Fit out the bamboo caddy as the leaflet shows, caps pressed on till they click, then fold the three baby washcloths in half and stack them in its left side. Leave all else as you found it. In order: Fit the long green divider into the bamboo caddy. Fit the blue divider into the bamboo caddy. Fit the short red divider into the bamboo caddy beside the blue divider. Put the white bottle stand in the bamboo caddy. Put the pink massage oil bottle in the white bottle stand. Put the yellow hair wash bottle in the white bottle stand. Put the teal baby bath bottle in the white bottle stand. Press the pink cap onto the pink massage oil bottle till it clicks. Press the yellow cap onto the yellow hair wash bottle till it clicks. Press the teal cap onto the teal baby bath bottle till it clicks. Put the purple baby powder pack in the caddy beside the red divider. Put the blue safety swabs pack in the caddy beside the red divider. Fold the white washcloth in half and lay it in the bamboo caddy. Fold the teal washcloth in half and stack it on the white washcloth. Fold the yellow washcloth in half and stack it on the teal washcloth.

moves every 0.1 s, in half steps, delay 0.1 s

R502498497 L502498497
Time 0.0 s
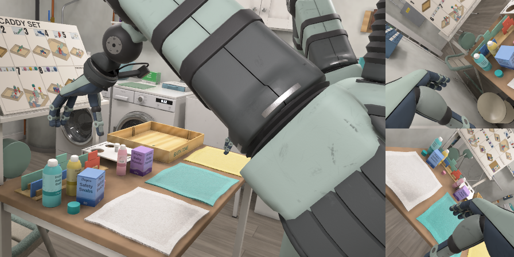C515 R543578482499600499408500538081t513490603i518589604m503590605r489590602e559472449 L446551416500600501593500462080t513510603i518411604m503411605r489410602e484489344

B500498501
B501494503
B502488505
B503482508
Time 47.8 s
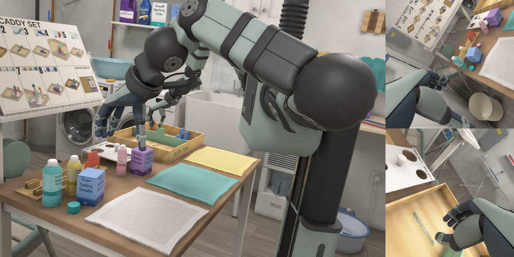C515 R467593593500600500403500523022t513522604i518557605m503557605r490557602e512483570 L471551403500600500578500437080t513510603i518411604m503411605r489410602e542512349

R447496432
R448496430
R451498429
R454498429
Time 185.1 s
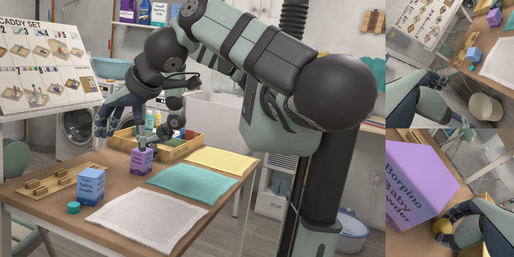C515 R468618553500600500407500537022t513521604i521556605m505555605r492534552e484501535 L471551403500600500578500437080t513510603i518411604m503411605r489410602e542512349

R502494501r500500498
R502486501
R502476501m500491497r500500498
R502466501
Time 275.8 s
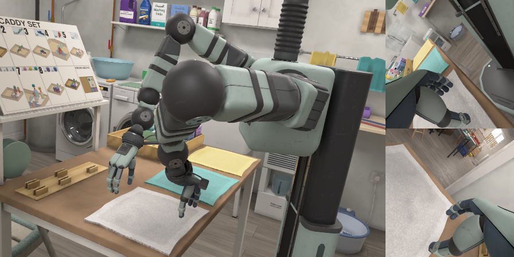C515 R461607470500600500458500409056t513505605i519574605m505574605r492534555e488495512 L507607448500600501458500409055t512495605i517427606m503427605r490425602e502520370

hold
R502504501 L501502503
R501508503 L501508503
R501512503499498502500 L501514503
R499516502 L498516503
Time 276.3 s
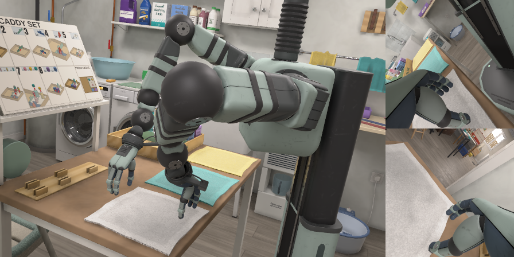C515 R461608470500600500458500409056t513505605i519574605m505574605r492534555e488496512 L507608448500600501458500409055t512495605i517427606m503427605r490425602e501520371

R499520502 L498518503
R499520502 L500520504
R499520502 L498520503
R499522502 L498520503
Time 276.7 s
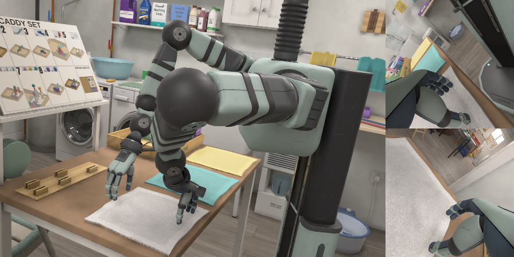C515 R460613470500600500458500409056t513505605i519574605m505574605r492534555e486500512 L506613449500600500458500409055t512495605i517427606m503427605r490425602e500523372

R499520502 L500520504498500499500
R501516503 L500518504
R500512504 L500514504
R501510503 L499508502e497512501
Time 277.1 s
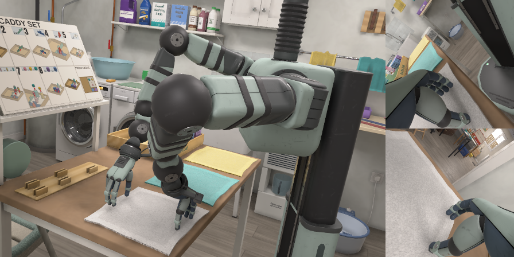C515 R459617470500600500459500409056t513505605i519574605m505574605r492534555e485504512 L505617449501600500458500409055t512495605i517427606m503427605r490425602e498526374

L502504501
hold
hold
hold
R502500501
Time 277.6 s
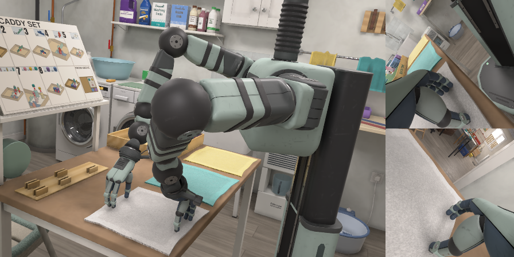C515 R459618470500600500458500409056t513505605i519574605m505574605r492534555e484505512 L505618449501600500458500409055t512495605i517427606m503427605r490425602e498527374

R502502501 L502502501
R502504501 L502504501
R502504501 L502504501
R502506501 L502504501m500499500
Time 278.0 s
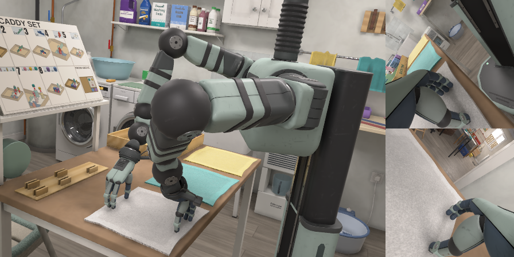C515 R459619470500600500458500409056t513505605i520573605m505574605r492534555e484506512 L505618449501600500458500409055t512495605i517427606m503427605r490425602e498527374

L502504501
L502504501i500499500
Ri501501500
Ri500499500 Lt500499500m500500501r500504500
R501504503t500509500i500495500m500496500 Lt501491500i500504500m500502500r500507500
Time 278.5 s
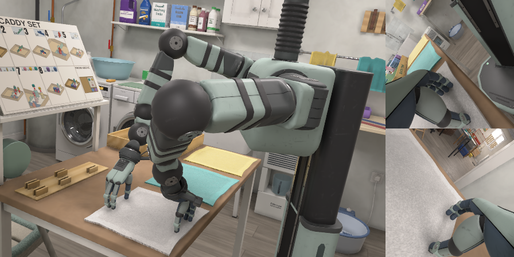C515 R459619470500600500458500409056t513504604i520573605m505573605r492534555e484506512 L505619449500600500458500409055t512495604i517427606m503427605r490425602e498528374

Rt501518499i500491500m500492499r500500498 Lt501483499i500509500m500505500
Rt501523498i499488500m500489499 Lt501478497i500511499m500506499
Rt502529494i499485498m499485497r500500497 L500506500t502474495i500516498m500510499r500504500
Rt501520495m500488498 Lt501483496m500510499r500506500
